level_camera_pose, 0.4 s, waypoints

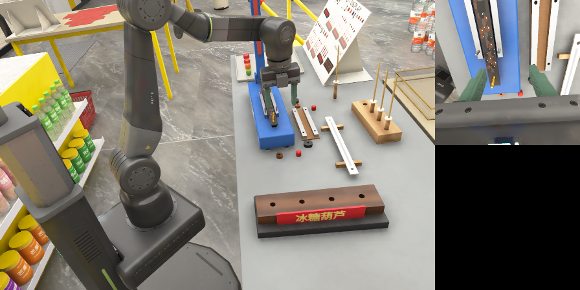R 121 547 903, 0 100 0, 100 0 2, 67. Base. Camera 664, -9 60 79, 99 15 0
R530637476500600500600500502067 B500500500

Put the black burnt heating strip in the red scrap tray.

R523645475500600500600500502067
